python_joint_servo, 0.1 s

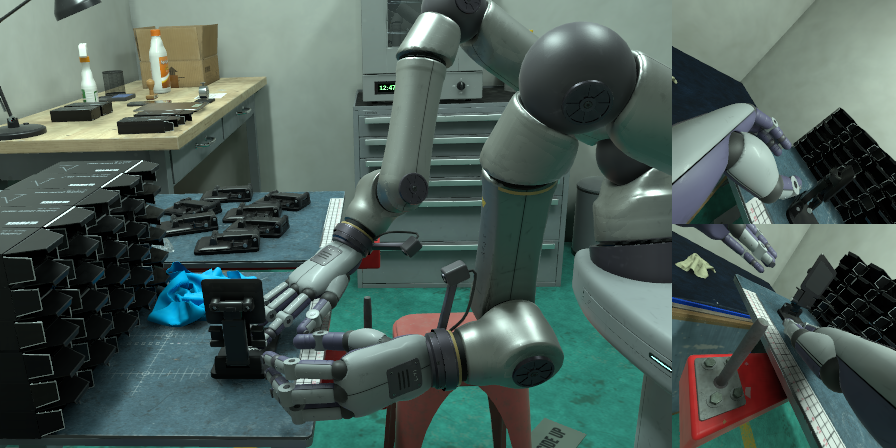R joints -9 47 118 -4 -26 -26, 562 -104 757, 17 10 -98, 84 51 19, 37, tips 61 114 81, 34 161 103, 6 174 106, -22 162 103. L joints -14 60 125 13 -88 67, 609 97 862, 76 -64 -11, -65 -76 1, 40, tips 17 -23 137, 25 -80 138, 5 -80 138, -14 -80 134. Camera 646 730 1225, -14 -94 -32, -99 16 -4
right.servo_j([-0.152, 0.825, 2.055, -0.074, -0.448, -0.446])
right.gripper.move(0.037)
right.move_thumb(0.061, 0.114, 0.081)
right.move_index(0.034, 0.161, 0.103)
right.move_middle(0.006, 0.174, 0.106)
right.move_ring(-0.022, 0.162, 0.103)
left.servo_j([-0.239, 1.043, 2.174, 0.219, -1.539, 1.174])
left.gripper.move(0.040)
left.move_thumb(0.017, -0.023, 0.137)
left.move_index(0.025, -0.080, 0.138)
left.move_middle(0.005, -0.080, 0.138)
left.move_ring(-0.014, -0.080, 0.134)

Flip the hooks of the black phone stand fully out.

right.servo_j([-0.155, 0.840, 2.019, -0.027, -0.383, -0.484])
right.gripper.move(0.022)
right.move_thumb(0.061, 0.114, 0.082)
right.move_index(0.034, 0.158, 0.107)
right.move_middle(0.005, 0.167, 0.115)
right.move_ring(-0.022, 0.160, 0.106)
left.servo_j([-0.253, 1.064, 2.122, 0.233, -1.508, 1.168])
left.move_middle(0.005, -0.079, 0.137)
left.move_ring(-0.015, -0.081, 0.134)
